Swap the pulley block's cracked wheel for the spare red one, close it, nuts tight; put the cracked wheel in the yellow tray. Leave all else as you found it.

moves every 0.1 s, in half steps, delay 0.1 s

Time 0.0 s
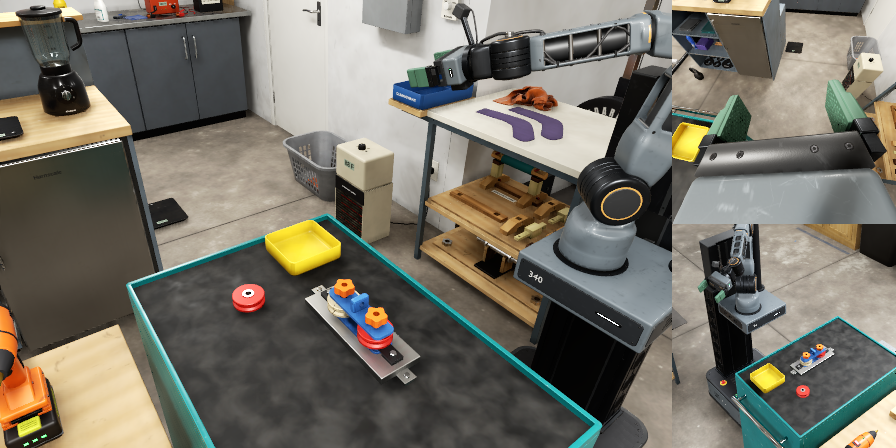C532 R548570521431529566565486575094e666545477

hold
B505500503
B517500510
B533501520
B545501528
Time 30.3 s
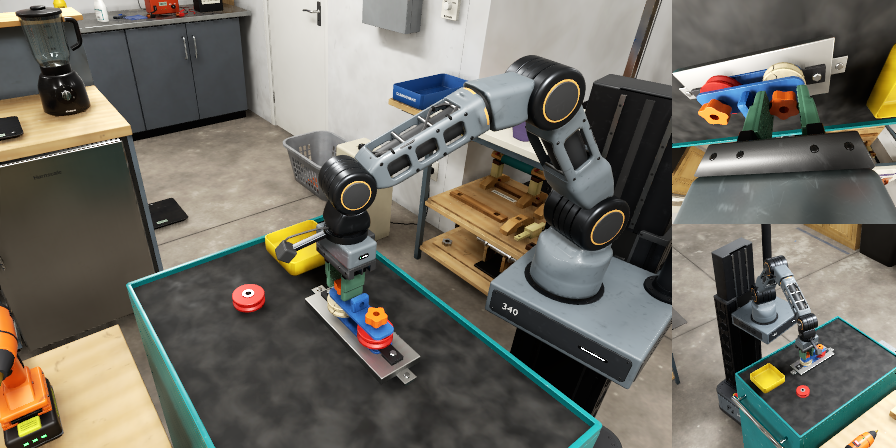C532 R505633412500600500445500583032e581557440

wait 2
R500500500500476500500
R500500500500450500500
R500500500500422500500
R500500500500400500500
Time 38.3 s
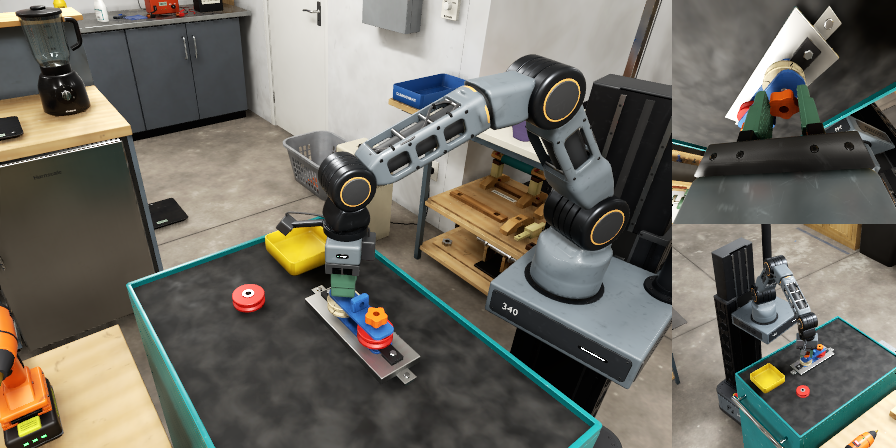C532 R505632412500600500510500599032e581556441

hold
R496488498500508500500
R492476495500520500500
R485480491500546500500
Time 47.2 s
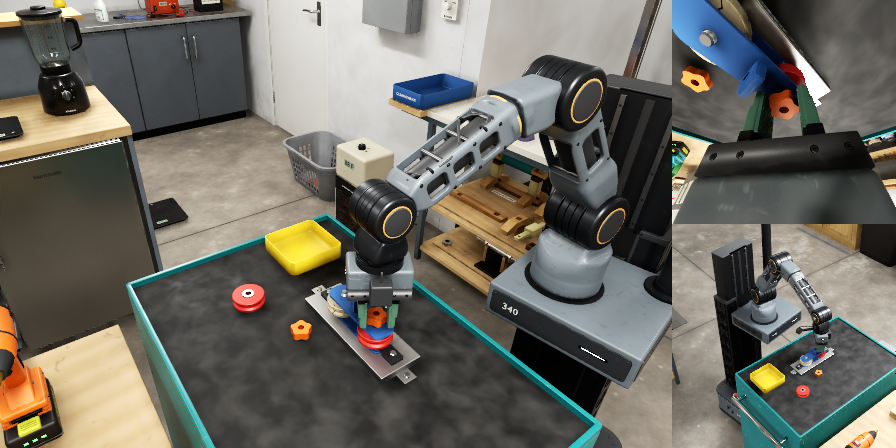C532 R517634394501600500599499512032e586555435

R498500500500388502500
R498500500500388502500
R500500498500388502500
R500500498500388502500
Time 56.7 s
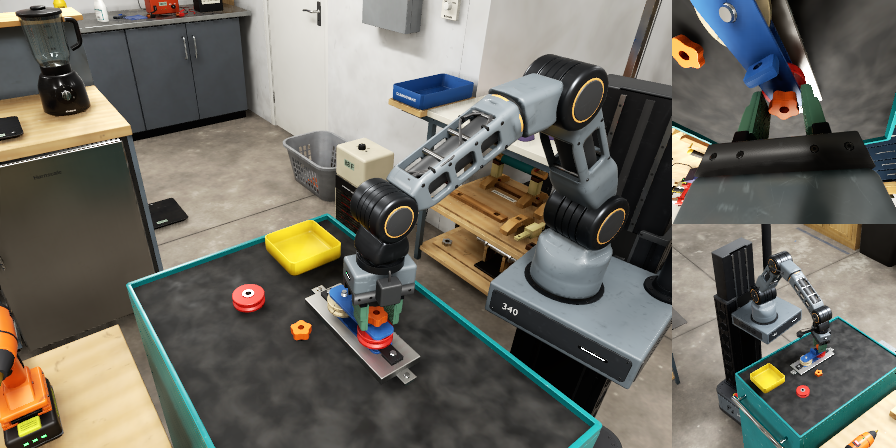C532 R517633394500600500598500519040e586555435

R500500500500612498500
R500500500498612500500
R500500500498612500500
R500498500500612500500
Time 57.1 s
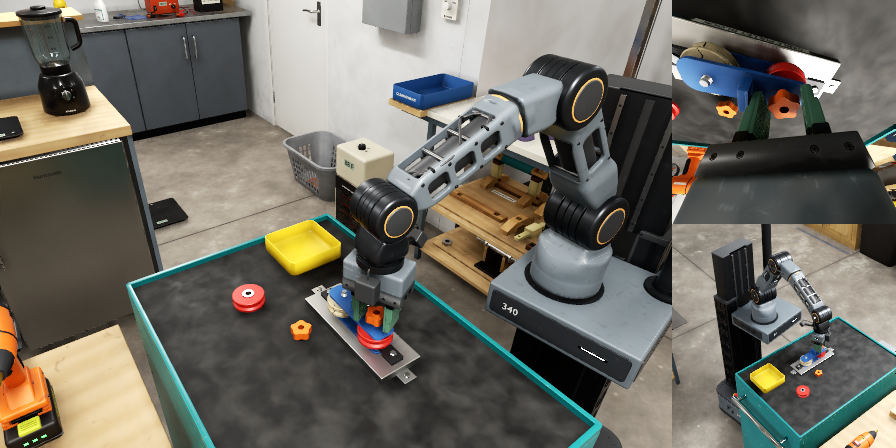C532 R517633394500600500580500440040e586555435

R498500500500612500500
R500500500500612500500
R500500500498612500500
R500500500498612500500
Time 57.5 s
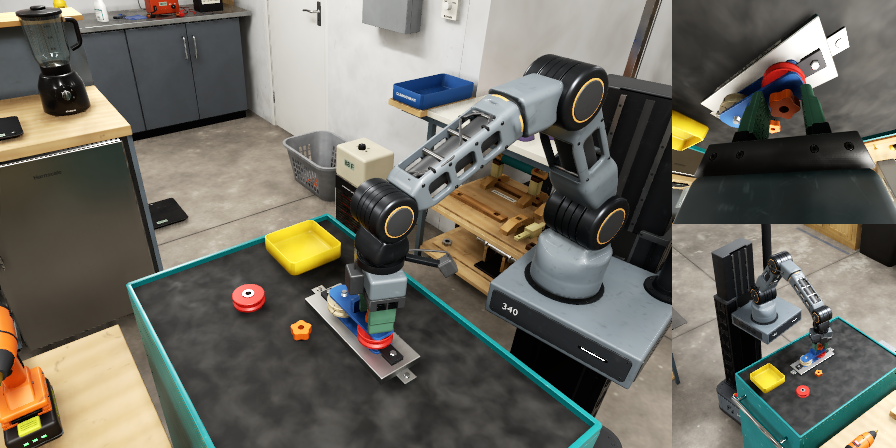C532 R517633394500600500510500401040e586555435

R500500500498612500500
R500500500500612498500
R500500500500614498500
R500500500500614500500
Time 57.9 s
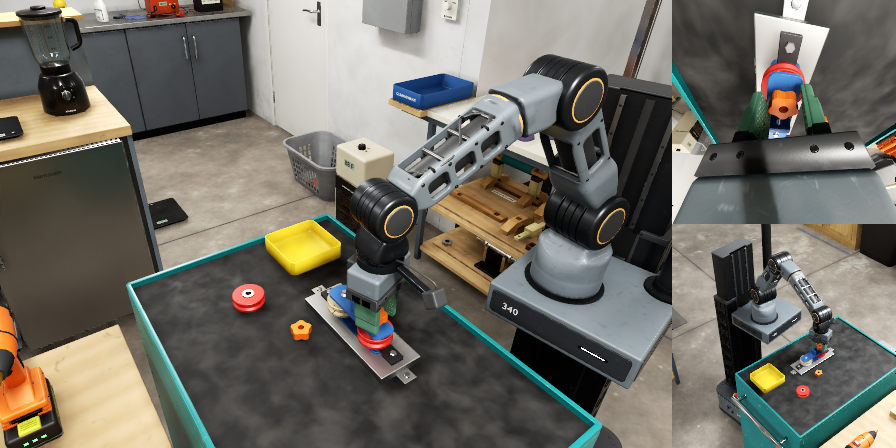C532 R517633394500600500433500426040e586555435

R500500500500612500500
R500500500498612500500
R500500500498612500500
R500500500500612500500
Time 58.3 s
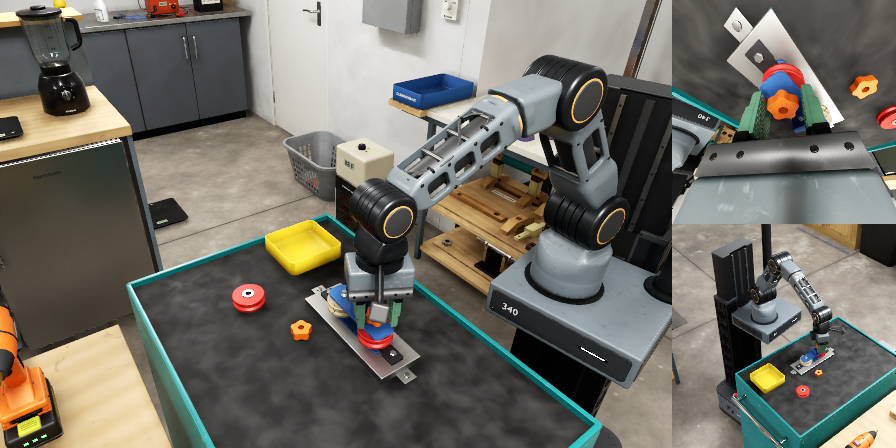C532 R517634394500600500400500500040e586555435

R500500500500608500460
R500500500500588500500
R500498500500564500500
R500500500500536500500
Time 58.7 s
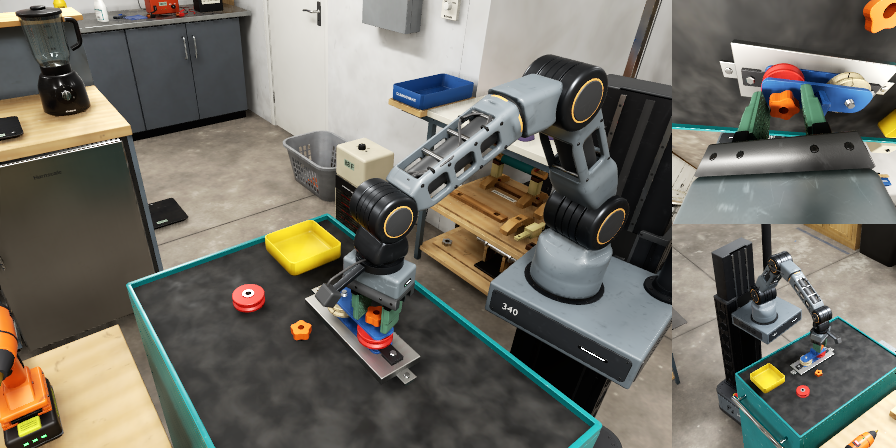C532 R517633394500600500424500565038e586555435

hold
hold
hold
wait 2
R500500500500476500500
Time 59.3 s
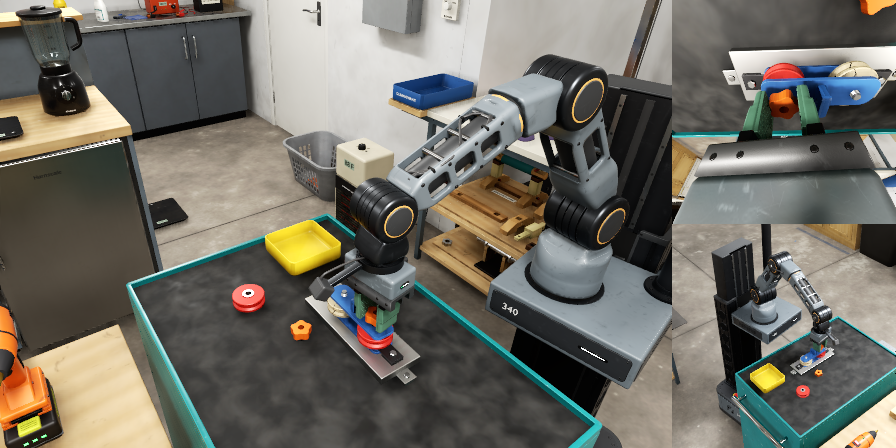C532 R517633394500600500431500573032e586555435

R500500500500450500500
R500500500500422500500
R500500500500400500500
R500500500500390500500
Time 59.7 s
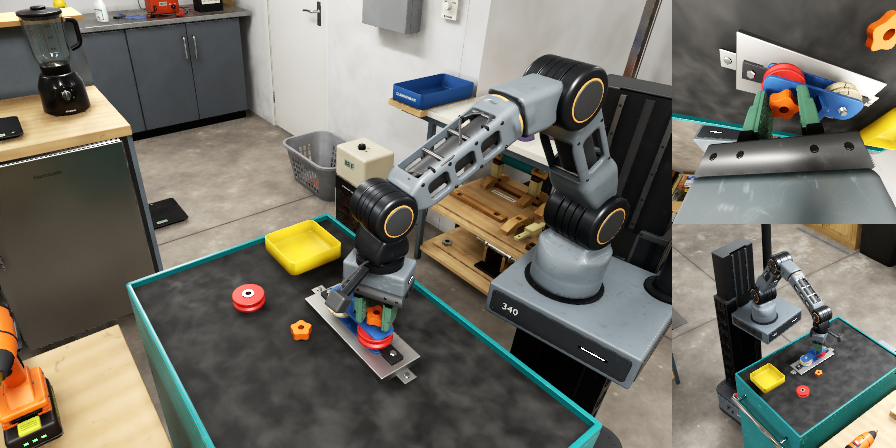C532 R517633394500600500407500537032e586555435

R500500500500388500500
R500500500502388502500
R498500502502388502500
R498500500500386500500
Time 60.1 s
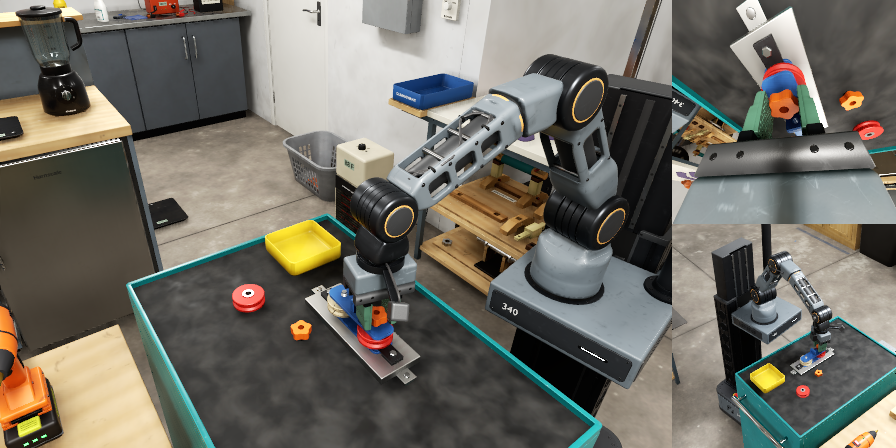C532 R517633394500600500410500456032e586555435

R498500500500386502500
R498500500500388502500
R498500500500388502500
R498500500500388502500
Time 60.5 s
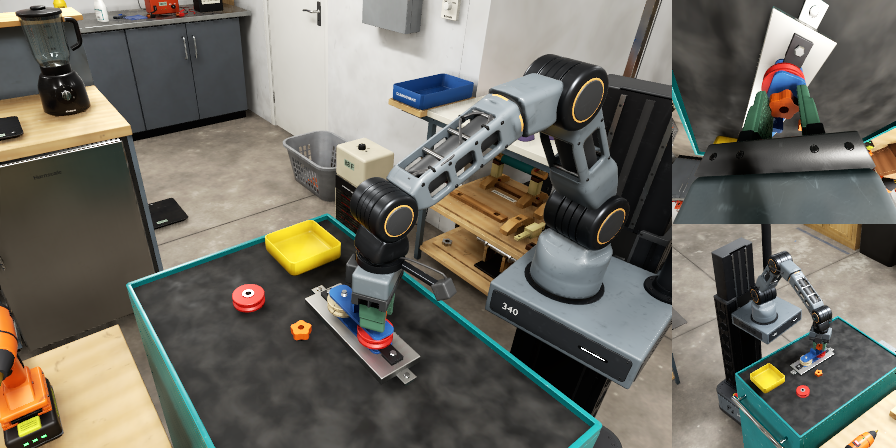C532 R517633394500600500472500404032e586555435

R498500500500388502500
R498500500500388502500
R498500500500388502500
R498500500500388502500
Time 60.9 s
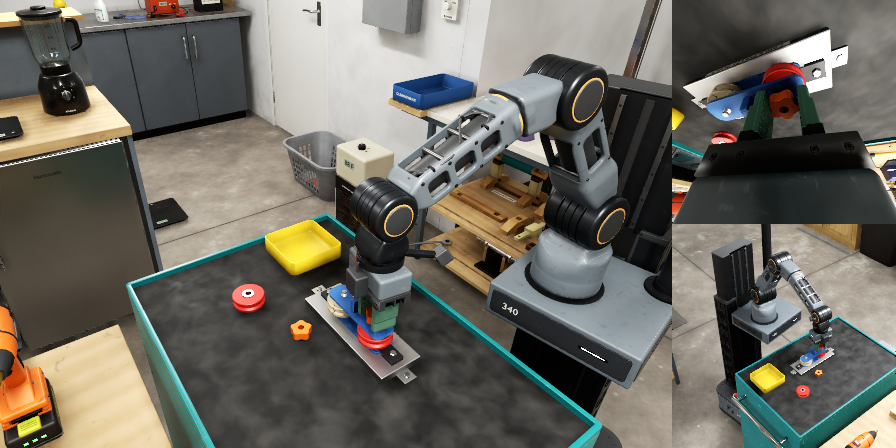C532 R517633394501600500552500415032e586555435

R498500500500388502500
R498500500500388502500
R498500500500388502500
R498500500500386502500
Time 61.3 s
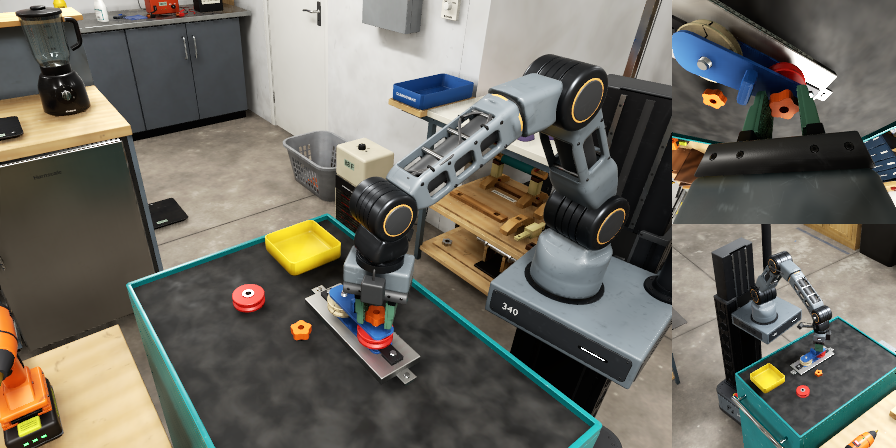C532 R517633394501600500598499481032e586555435

R498500500500386502500
R500500500500388502500
R500500500500388502500
R500500500500388502500
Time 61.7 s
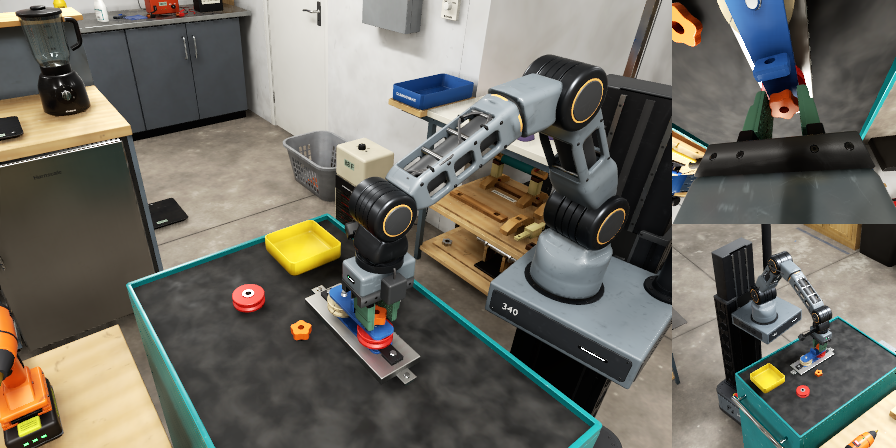C532 R517633394501600500580499560032e586555435

R500500500500388502500
R500500500500388502500
R500500500500392502510
R500500500500410502508
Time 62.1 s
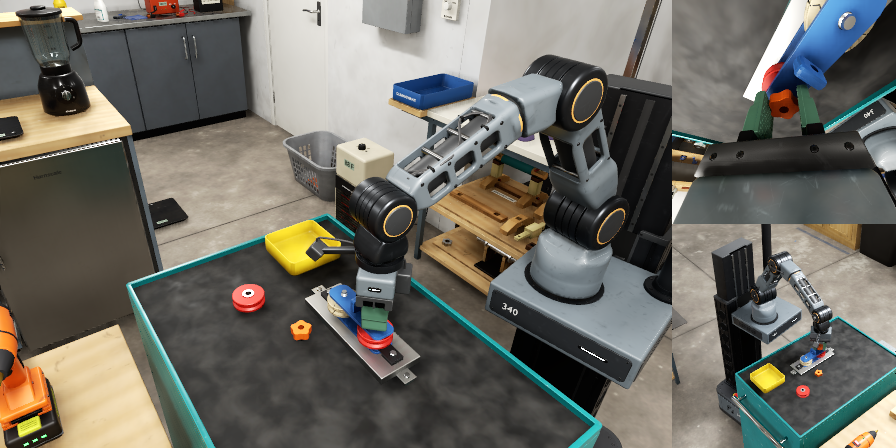C532 R517633394501600501510499599032e586555435

R500500500500434500500
R500500500500464500500
hold
hold
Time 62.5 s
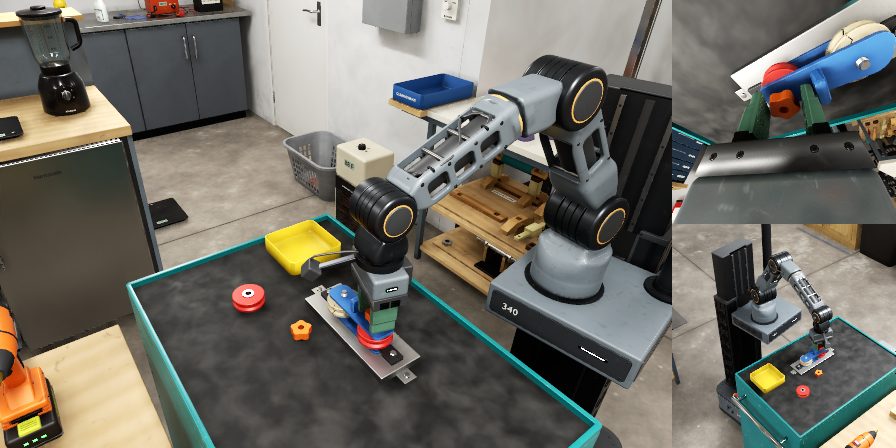C532 R517633394500600501470500595040e586555435

hold
hold
R500500500500524500500
R500500500498550500500
R500500500498578500500
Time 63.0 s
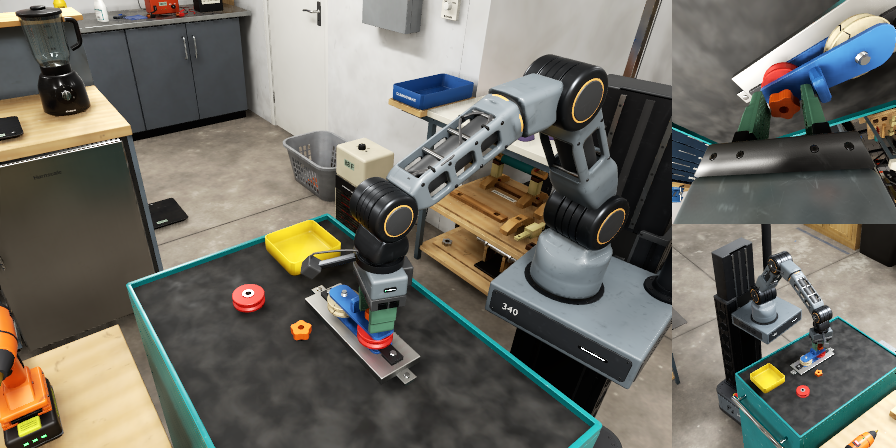C532 R517633394500600500481500598040e586555435

R500500500500600500500
R500500500500610500500
R500500500500612500500
R500500500500612500500
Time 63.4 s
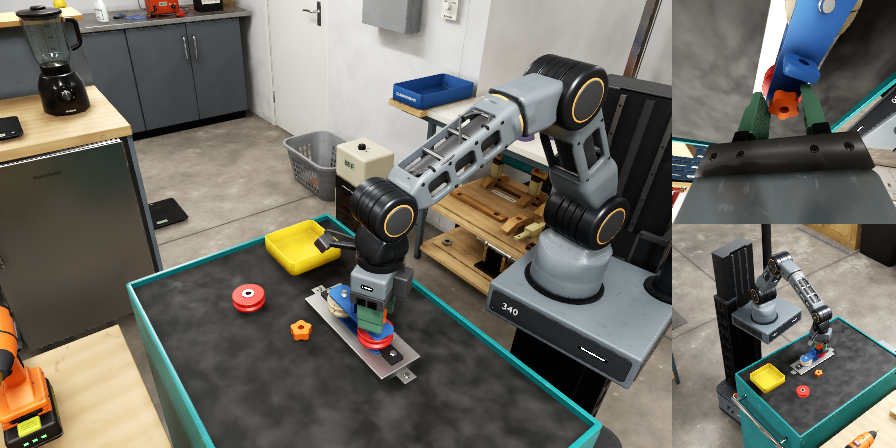C532 R517633394500600500552500586040e586555435

R500500500500612500500
R500500500498612500500
R500500500498612500500
R500500500500612500500
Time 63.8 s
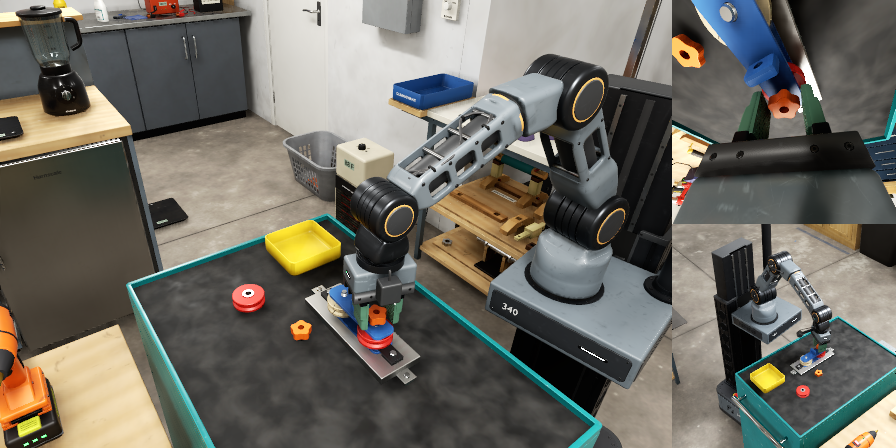C532 R517633394500600500598500519040e586555435

R500500500500612498500
R500500500498612498500
R500500500498612500500
R500500500500612500500
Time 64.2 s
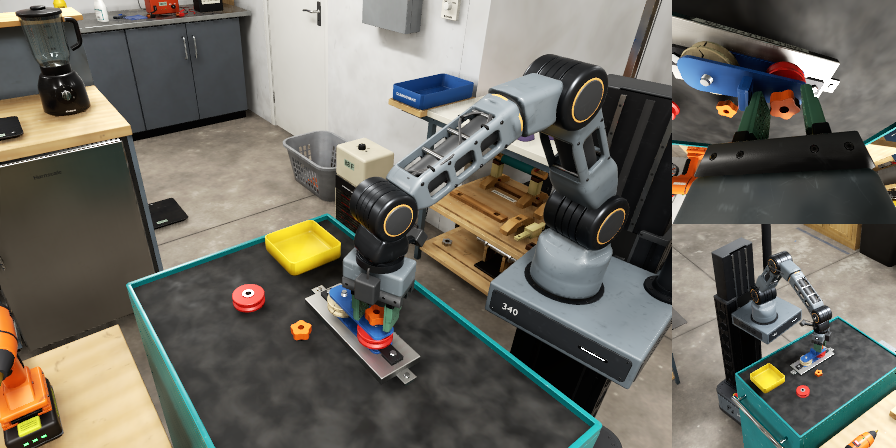C532 R517633394500600499580499441040e586555435

R500500500500614500500
R500500500500612500500
R500500500500612500500
R500498500498612500500
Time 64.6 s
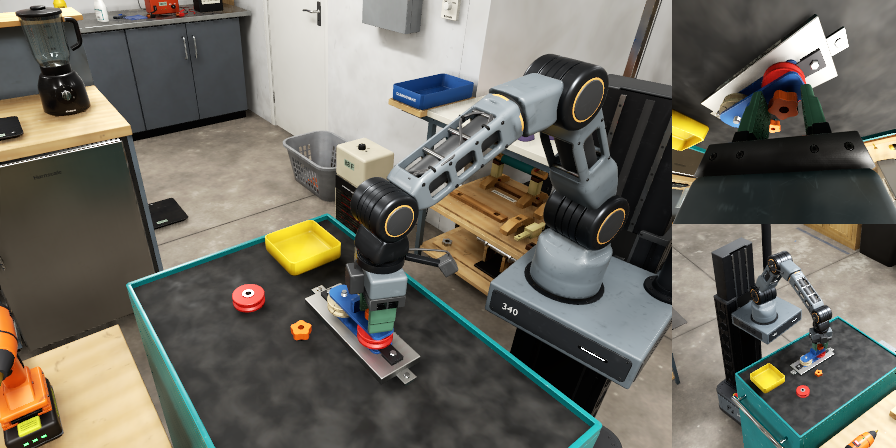C532 R517633394500600500510500401040e586555435

R500500500498612500500
R500500500500612500500
R500500500500612498500
R500500500498612500500
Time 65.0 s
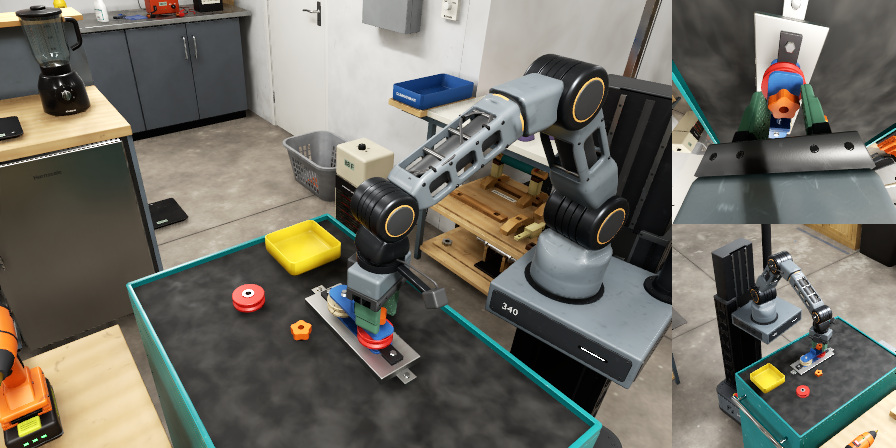C532 R517633394500600500433500426040e586555435

R500500502498612500500
R500500500500612500500
R500500500500612500500
R500500500500612500500
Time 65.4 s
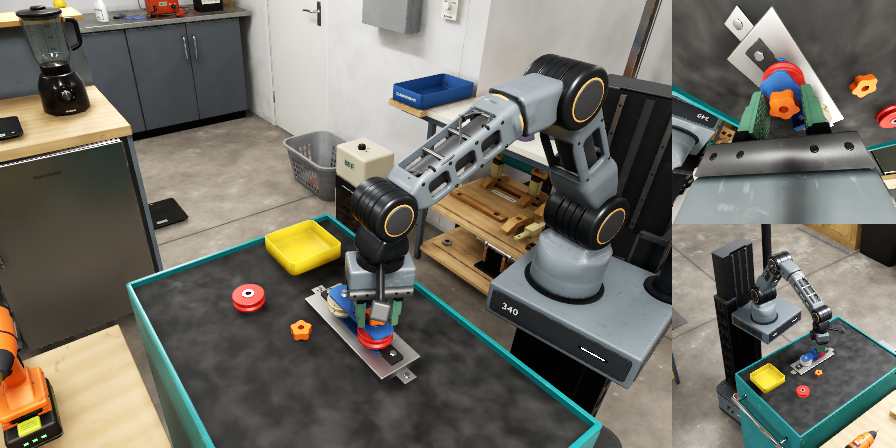C532 R517633394500600500400500499040e586555435

R500500500498608500460
R500500500500590500500
R500500500500566500500
R500500500500534500500
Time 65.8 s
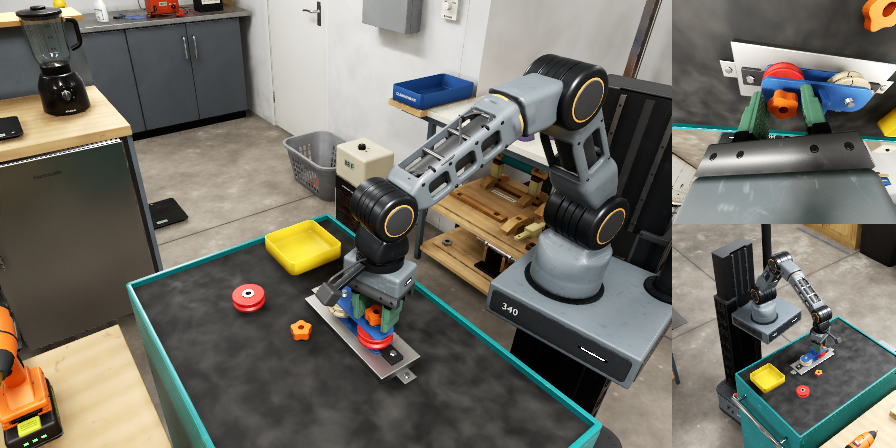C532 R517633394500600500424500566038e586555435

R500500500500512500500
hold
hold
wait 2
R500500500500476500500
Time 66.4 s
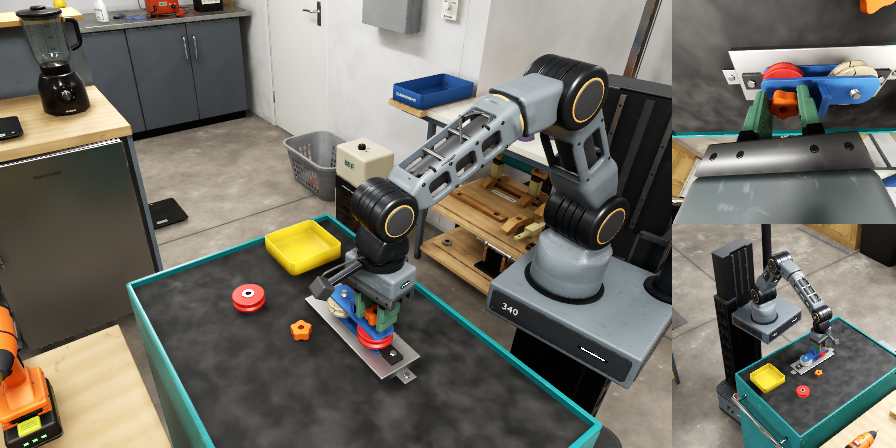C532 R517633394500600500432500573032e586555435

R500500500500448500500
R500500500500420500500
R500500500500400500500
R500500500500392500500
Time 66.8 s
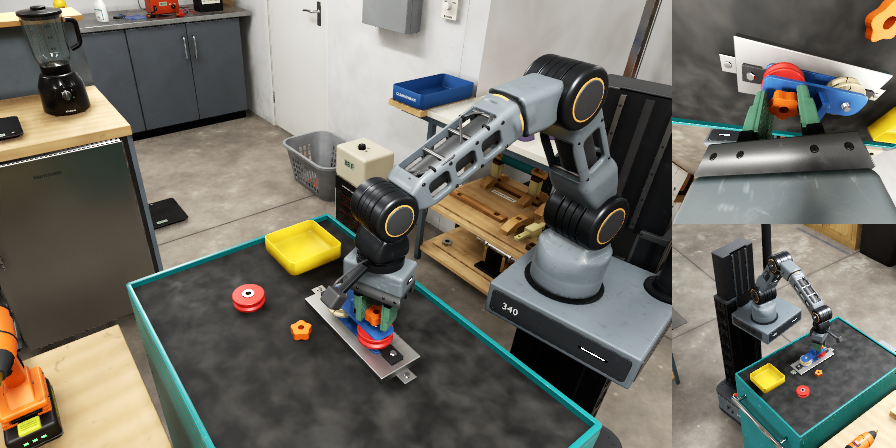C532 R517633394500600500411500545032e586555435

R500500500500388500500
R500500500502388500500
R500500500502388500500
R500500500500388500500
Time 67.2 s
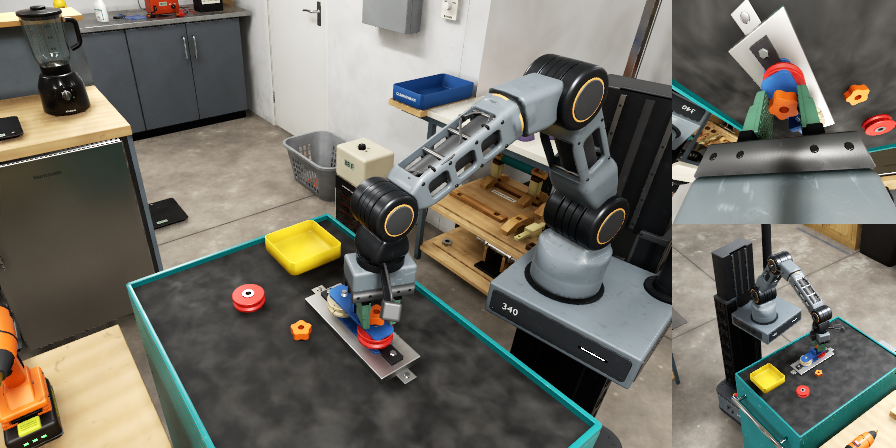C532 R517633394500600500406500466032e586555435

R500500500500388500500
R500500500502388502500
R500500500502386502500
R500500500500386500500
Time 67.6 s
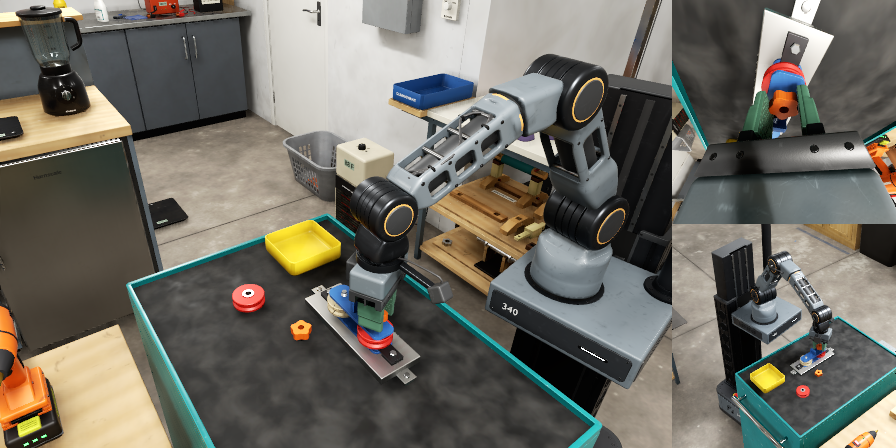C532 R517633394500600500462500408032e586555435

R500500500500388500500
R500500500502388500500
R500500500502388500500
R500500500500388502500
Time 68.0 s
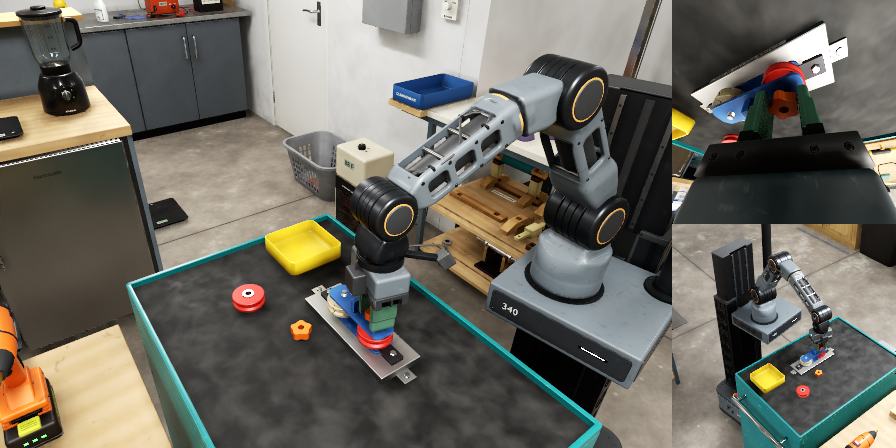C532 R517633394500600500543500410032e586555435

R500500500500388502500
R500500500502388502500
R500500500502388502500
R500500500502388502500
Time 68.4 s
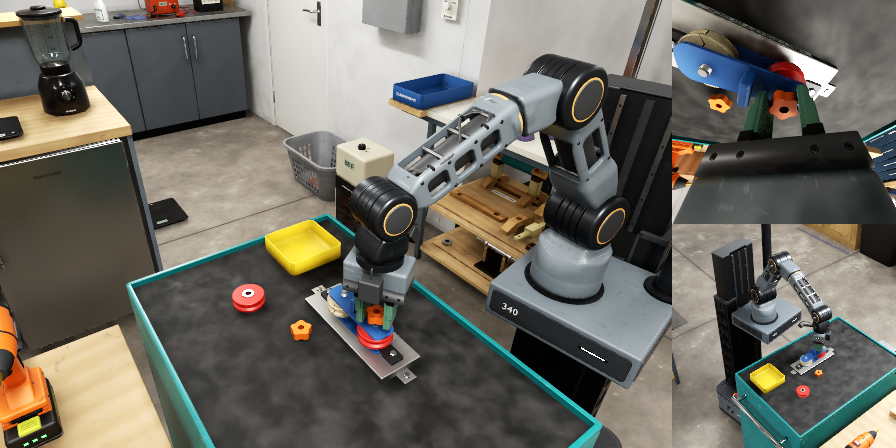C532 R517633394501600500596499471032e586555435

R500500500502386502500
R500500500500386502500
R500500500500388502500
R500500500500388502500
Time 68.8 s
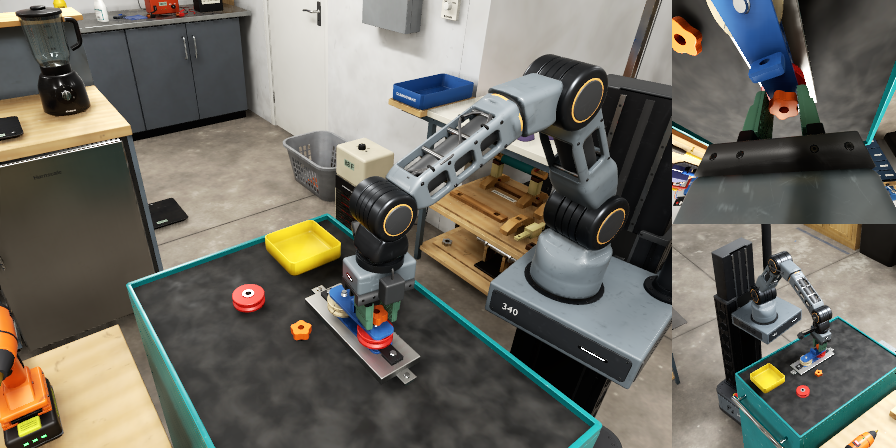C532 R517633394501600500586499552032e586555435

R500500500500388502500
R500500500500388502500
R500500500500392502510
R500500500500410502508
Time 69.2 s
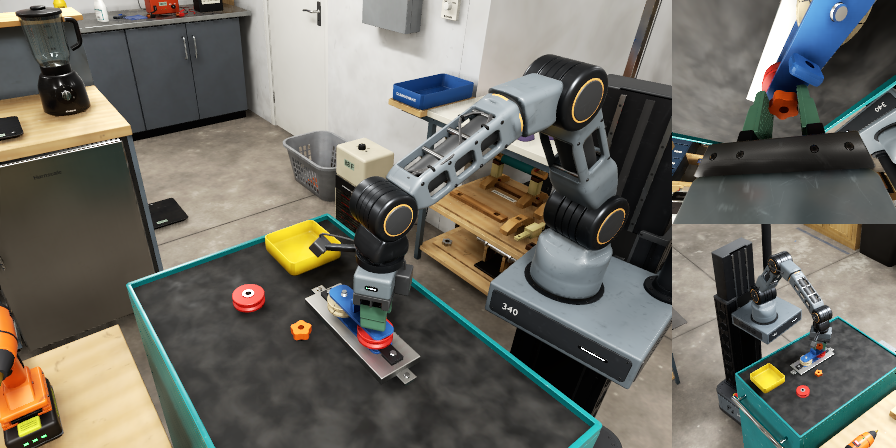C532 R517633394501600500520500598032e586555435

R500500500500434500500
R500498500500466500500
hold
R500500500500498502500
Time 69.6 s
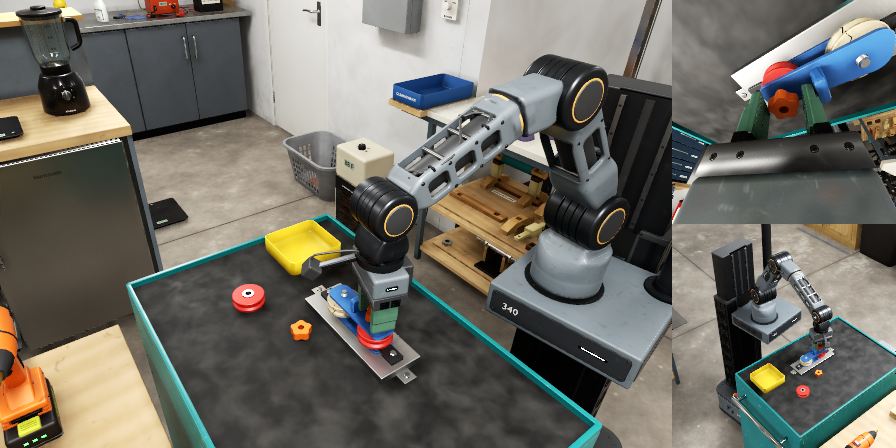C532 R517633394501600500471500596040e586555435

hold
hold
hold
R498500500500522500500
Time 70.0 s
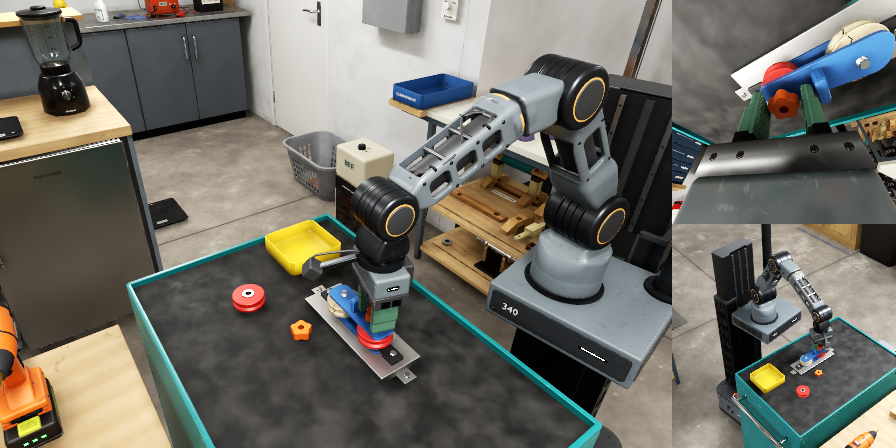C532 R517633394500600500470499595040e586555435

R498500500498546500500
R500500500498570500500
R502500500500588498500
R500500500500598498500
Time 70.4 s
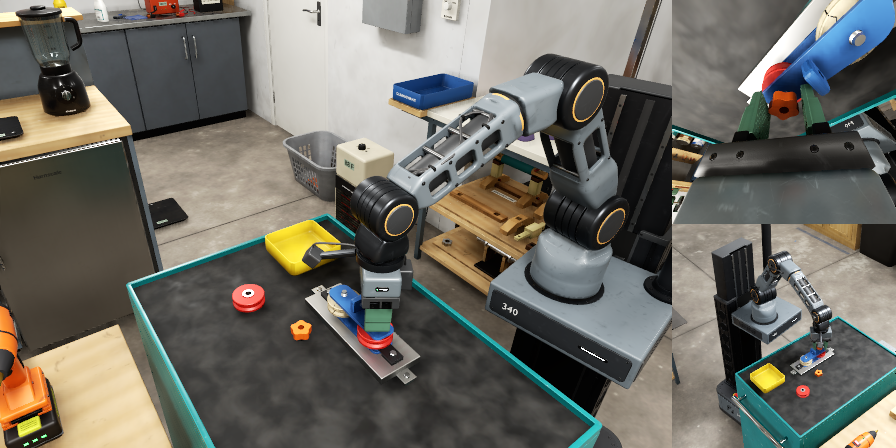C532 R517633394500600500508500600040e586555435

R500500500500600500500
R500500500500600500500
R500500500500600500500
R500500500500602500500
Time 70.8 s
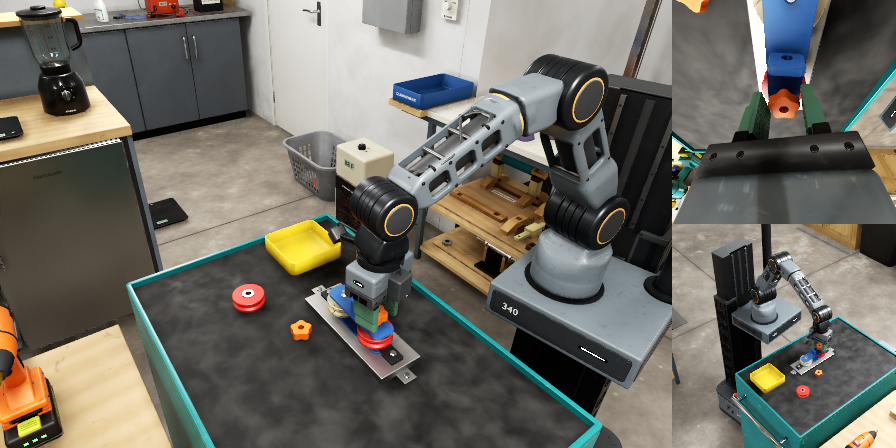C532 R517633394500600500573500568040e586555435

R500500500498602500500
R500500500498600500500
R500500500500600500500
R500500500500600500500
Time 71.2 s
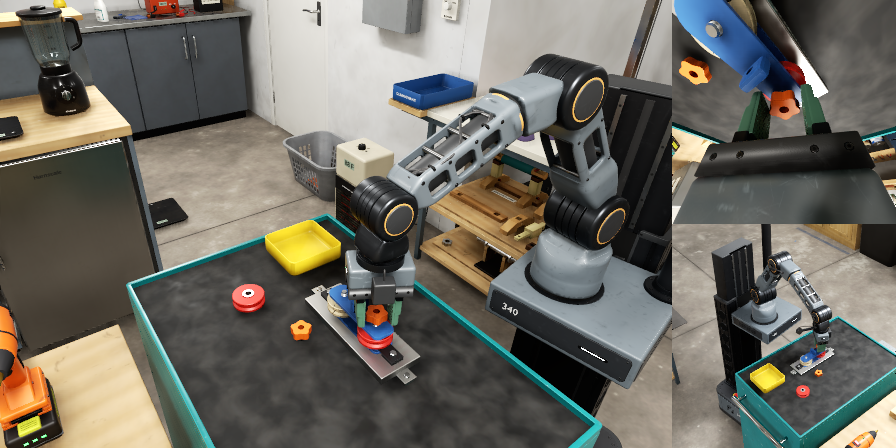C532 R517633394500600500600500500040e586555435

R500500500500600500500
R500500500500600500500
R500500500498598500460
R500500500498580500500
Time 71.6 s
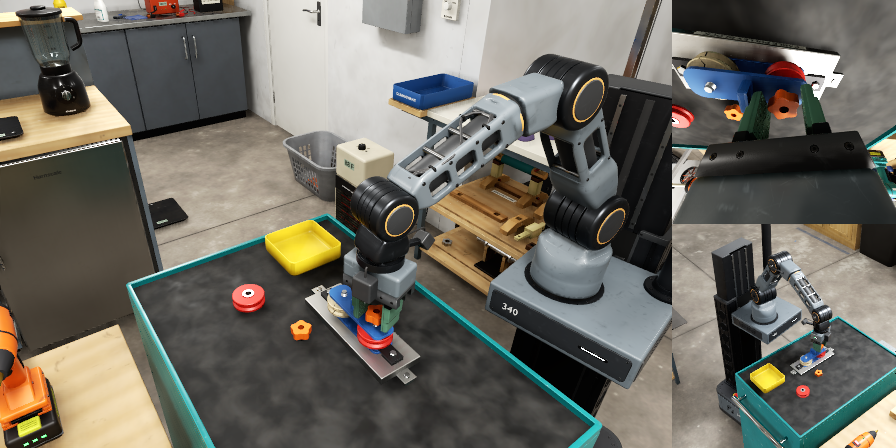C532 R517633394500600500573500432040e586555435

R500498500500558500500
R500500500500530500500
R500500500500510500500
hold
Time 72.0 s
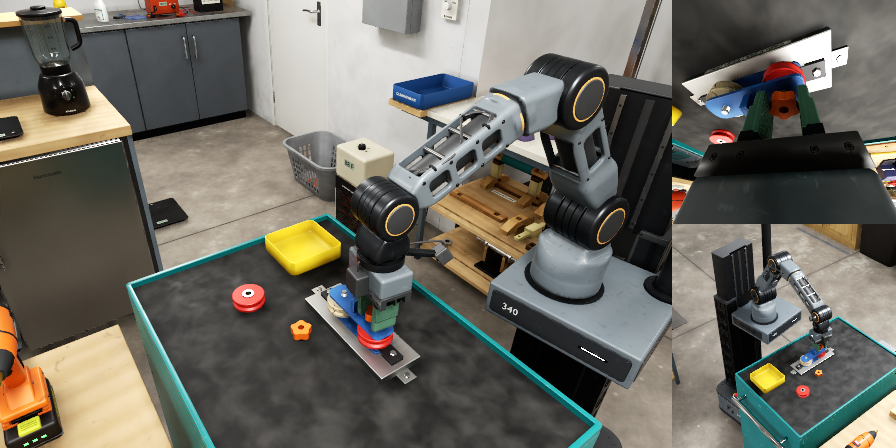C532 R517633394500600500545500411032e587554435

hold
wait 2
R500500500500478500500
R500498500500452500500
R500498500500426500500
